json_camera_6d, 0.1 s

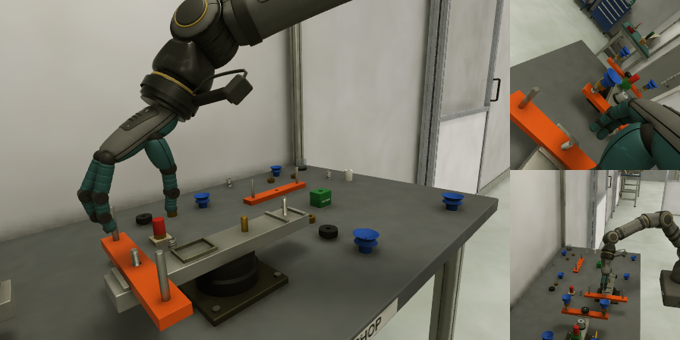R -126 45 323, 5 96 27, -81 20 -56, 54, tips 13 6 105, 18 73 106, 4 72 106. Base. Camera 247, -6 -97 -23
{"arm": {"position": [-0.126, 0.045, 0.323], "rotation": [0.589, 0.193, -0.785, -0.807, 0.198, -0.557], "gripper": 0.054, "thumb": [0.013, 0.006, 0.105], "index": [0.018, 0.073, 0.106], "middle": [0.004, 0.072, 0.106]}, "base": [0.000, 0.000, 0.000]}

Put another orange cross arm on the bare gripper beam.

{"arm": {"position": [-0.103, 0.014, 0.377], "rotation": [0.416, 0.219, -0.883, -0.907, 0.165, -0.387], "gripper": 0.079, "thumb": [0.013, -0.007, 0.105], "index": [0.018, 0.085, 0.105], "middle": [0.003, 0.085, 0.106]}, "base": [0.000, 0.000, 0.000]}
